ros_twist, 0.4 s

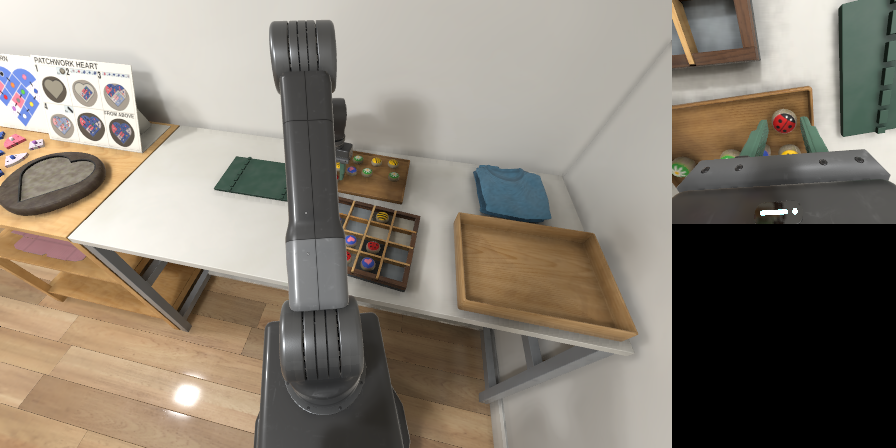R 667 -74 858, 0 0 -100, 41 91 0, 46. Base. Camera -91 -8 1512, 63 -6 -77, -10 -100 0

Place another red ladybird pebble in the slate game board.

twist: {linear: {x: -0.002, y: 0.000, z: -0.026}, angular: {x: 0.00, y: 0.00, z: 0.00}}
gripper: {position: 0.043}
cmd_vel: {linear: {x: 0.000, y: 0.000}, angular: {z: 0.000}}
